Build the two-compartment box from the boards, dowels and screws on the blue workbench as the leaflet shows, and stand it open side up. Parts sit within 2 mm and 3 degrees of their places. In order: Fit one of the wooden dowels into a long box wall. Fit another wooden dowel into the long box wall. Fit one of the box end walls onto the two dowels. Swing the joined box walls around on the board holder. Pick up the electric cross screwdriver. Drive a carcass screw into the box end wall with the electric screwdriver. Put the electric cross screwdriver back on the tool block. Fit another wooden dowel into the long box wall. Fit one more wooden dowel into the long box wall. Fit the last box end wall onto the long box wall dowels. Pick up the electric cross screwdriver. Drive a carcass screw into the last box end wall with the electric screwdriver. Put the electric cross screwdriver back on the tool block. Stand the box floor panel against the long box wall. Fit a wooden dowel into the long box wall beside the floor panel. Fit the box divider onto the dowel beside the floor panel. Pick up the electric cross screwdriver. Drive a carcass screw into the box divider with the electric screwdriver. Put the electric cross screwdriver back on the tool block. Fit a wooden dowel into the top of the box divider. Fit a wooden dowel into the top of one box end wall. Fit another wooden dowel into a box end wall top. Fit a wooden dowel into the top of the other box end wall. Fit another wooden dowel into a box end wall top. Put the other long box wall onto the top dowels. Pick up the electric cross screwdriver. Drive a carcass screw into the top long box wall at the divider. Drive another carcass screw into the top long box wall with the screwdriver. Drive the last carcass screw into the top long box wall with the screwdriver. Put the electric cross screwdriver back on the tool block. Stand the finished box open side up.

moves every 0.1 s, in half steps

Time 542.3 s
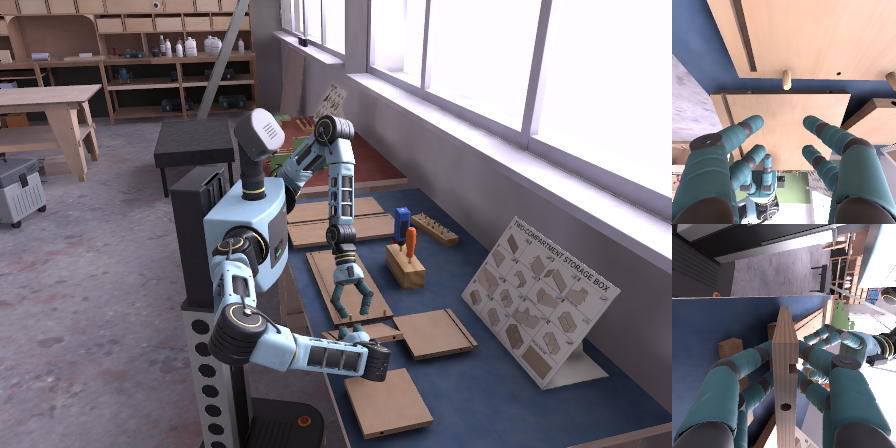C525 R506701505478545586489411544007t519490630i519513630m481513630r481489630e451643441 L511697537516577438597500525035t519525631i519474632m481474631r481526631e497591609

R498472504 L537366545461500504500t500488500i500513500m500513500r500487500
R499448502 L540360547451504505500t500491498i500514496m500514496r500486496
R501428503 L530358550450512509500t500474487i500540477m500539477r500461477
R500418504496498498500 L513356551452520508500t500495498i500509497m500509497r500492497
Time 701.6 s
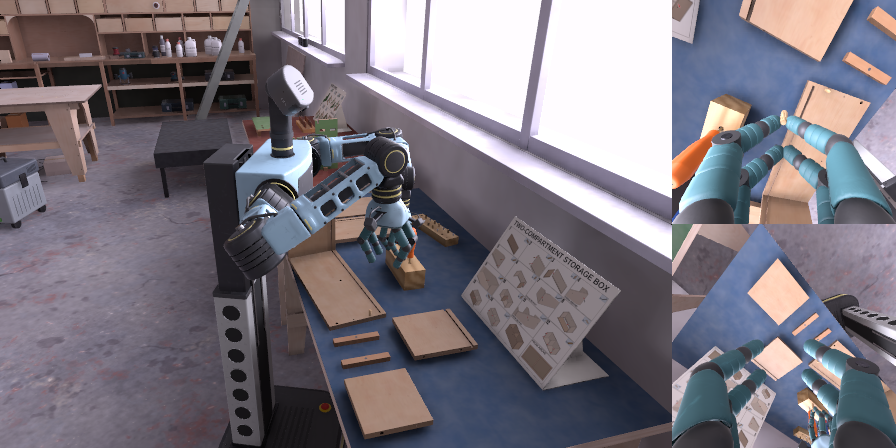C525 R526624481506600503412504547041t519472631i519528631m481528631r481472631e460606458 L539672572494600498420495441003t518509631i519490631m481493630r481506630e542612651

L402624454493568512500e506564447
L407622454496570507500e502558433
L410608449497574501500
L409594441499574497500
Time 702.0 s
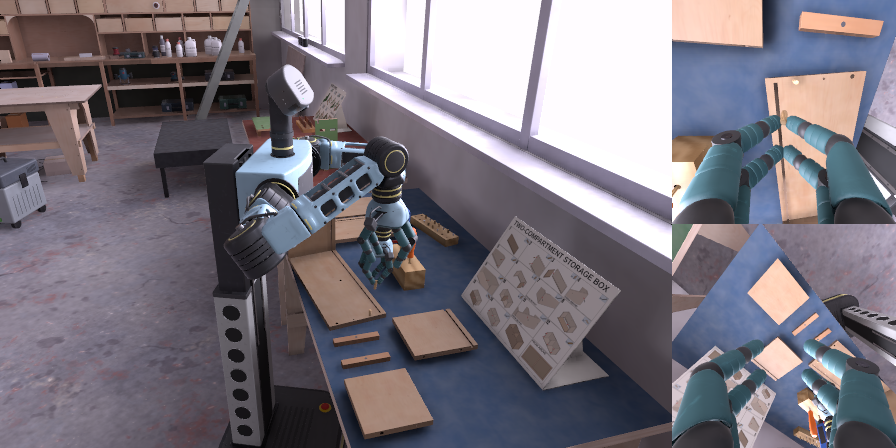C525 R526624481506600503412504547041t519472631i519528631m481528631r481472631e460606458 L526689565490599500405490472003t518509631i519490631m481493630r481506630e543621640

L408576434498576492500
L408564431496574491500
L408548431492572489500
L410538435492566489500
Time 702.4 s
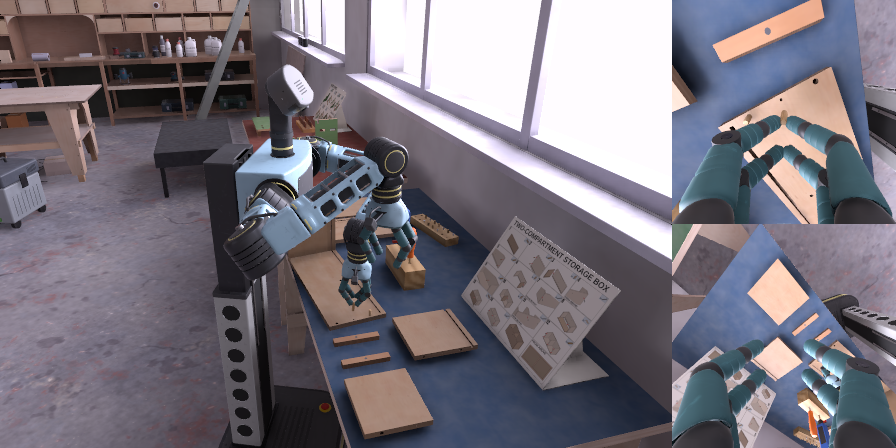C525 R526624481506600503412504547041t519472631i519528631m481528631r481472631e460606458 L510701553496600503402495518003t518509631i519490631m481493630r481506630e539627623

L425526445492556489500
L441518459495542493500
L463510475496526495500
hold
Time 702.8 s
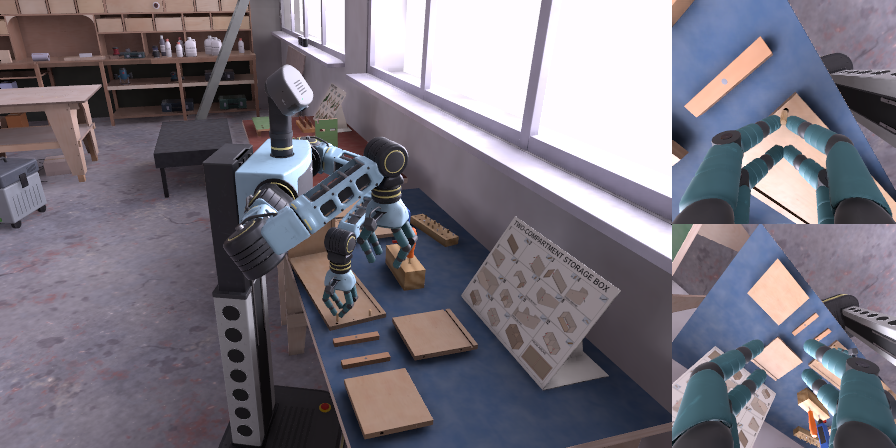C525 R526624481506600503412504547041t519472631i519528631m481528631r481472631e460606458 L501704546500600501409500540003t518509631i519490631m481493630r481506630e534629612

hold
hold
hold
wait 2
L500498504
